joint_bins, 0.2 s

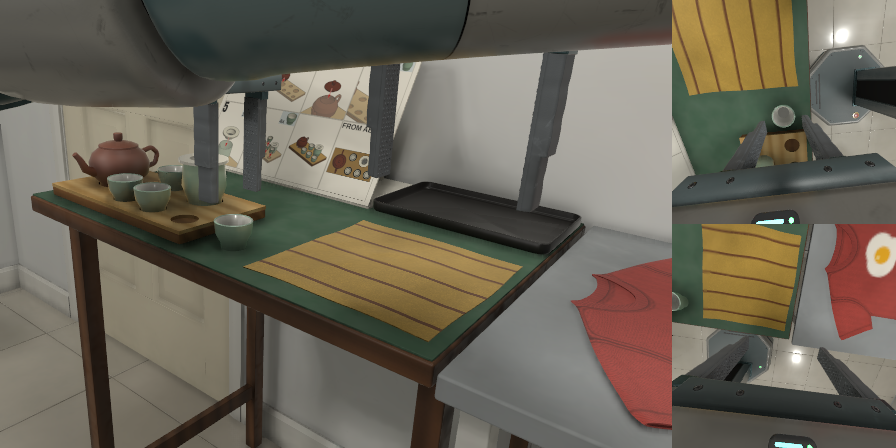R joints 105 70 -81 135 -70 102 -112, 396 -342 160, 0 0 -100, 0 -100 0, 128. L joints 95 12 -87 118 96 -92 18, 438 -33 81, 0 1 -100, -100 -4 0, 66. Torso joints 576. Base. Camera -40 -533 271, 77 54 -32, 59 -81 6

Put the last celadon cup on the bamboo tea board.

128 128 128 128 128 128 128 255 127 127 126 128 125 129 127 132 128 128 128 128
